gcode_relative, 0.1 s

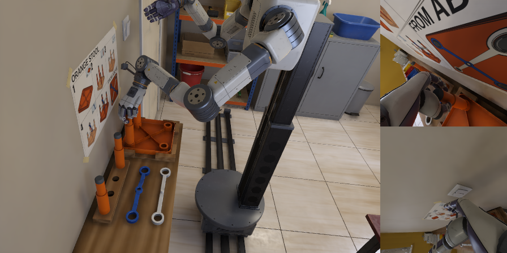R 506 -66 544, -3 99 14, 90 8 -43, 96, tips 15 -12 123, 21 106 124, 4 106 125, -13 107 122, -28 104 102. L 577 224 176, 0 0 -100, -45 -89 0, 23, tips 15 -28 124, 24 -66 125, 6 -65 125, -10 -40 66, -21 -39 60. Base. Camera 347 1073 839, -2 -78 -62, -99 -5 10

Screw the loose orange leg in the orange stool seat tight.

T2 G91 G1 X0.5 Y0.2 Z-0.5 A0.0 B0.0 C-11.4 S4.9
T2 M100 (thumb) 1.1 -8.5 -3.0
T2 M100 (index) -0.5 4.1 -1.5
T2 M100 (middle) -0.5 4.3 -1.8
T2 M100 (ring) 0.0 0.0 -1.0
T2 M100 (little) 0.1 0.1 -1.5
